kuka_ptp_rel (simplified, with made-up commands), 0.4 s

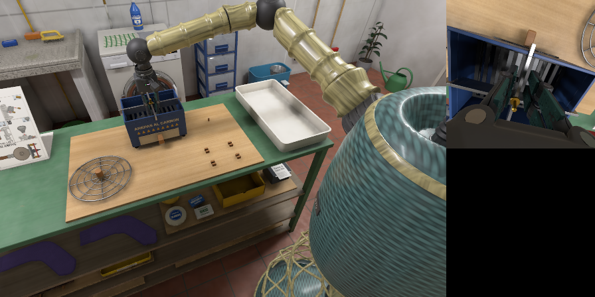R joints 119 47 53 87 -70 -77 -94, 830 -370 171, 0 0 -100, 82 58 0, 22. Torso joints 638. Base. Camera 360 395 748, 16 -70 -69, -98 -22 1

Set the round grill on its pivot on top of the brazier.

PTP_REL {A1 1.40, A2 -1.71, A3 1.40, A4 -0.47, A5 1.40, A6 -2.26, A7 1.24}
SET_torso({t1 1.3})
